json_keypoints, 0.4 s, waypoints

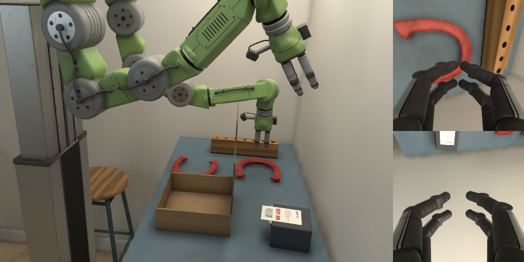R 630 -171 487, 50 29 -82, -8 95 29, 25, tips 18 -21 146, 18 21 147, -18 21 147, -18 -21 147. L 582 344 125, 4 34 -94, 9 93 34, 2, tips 18 9 145, 18 -9 145, -18 -9 145, -18 8 145. Base. Camera 480 -1043 670, -11 93 -35, 99 13 3
{"right": {"points": [570.4, -205.3, 585.5, 631.8, -192.3, 480.7, 628.2, -149.1, 493.8], "thumb": [18.4, -20.8, 146.2], "index": [18.4, 20.5, 146.6], "middle": [-18.4, 20.5, 146.6], "ring": [-18.4, -20.5, 146.6]}, "left": {"points": [577.9, 303.0, 238.2, 583.2, 354.0, 129.2, 581.2, 333.6, 121.7], "thumb": [18.4, 9.2, 144.6], "index": [18.4, -8.6, 145.3], "middle": [-18.4, -9.0, 145.4], "ring": [-18.4, 8.0, 144.7]}, "base": [0.0, 0.0, 0.000]}

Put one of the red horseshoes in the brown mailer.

{"right": {"points": [569.4, -205.4, 586.0, 630.8, -192.4, 481.3, 627.2, -149.0, 494.4], "thumb": [18.4, -20.6, 146.2], "index": [18.4, 20.8, 146.7], "middle": [-18.4, 20.8, 146.7], "ring": [-18.4, -20.8, 146.7]}, "left": {"points": [576.7, 305.5, 236.9, 582.6, 358.9, 128.8, 580.1, 333.6, 119.5], "thumb": [18.4, 14.4, 146.4], "index": [18.4, -14.2, 146.6], "middle": [-18.4, -14.5, 146.4], "ring": [-18.4, 14.2, 146.5]}, "base": [-0.4, -0.1, 0.000]}
